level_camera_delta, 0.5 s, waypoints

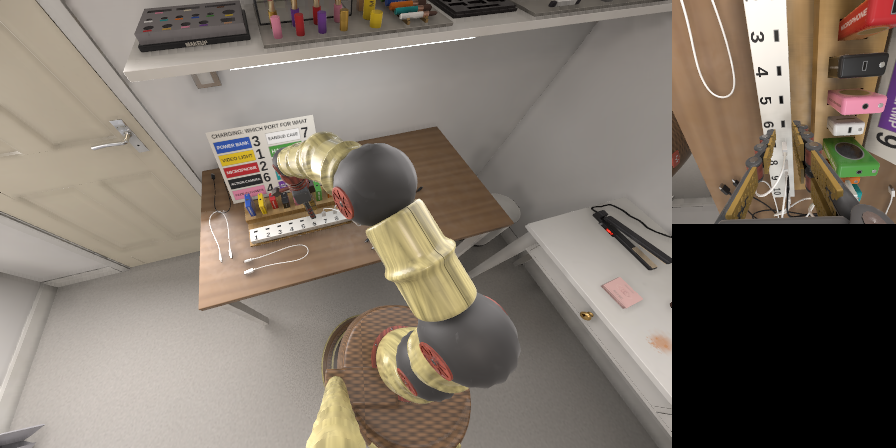R -94 740 495, 16 99 4, -25 0 97, 27. Base. Camera 826, 0 86 51, 100 0 0

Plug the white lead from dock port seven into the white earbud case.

R491493498500500500500 B500500500
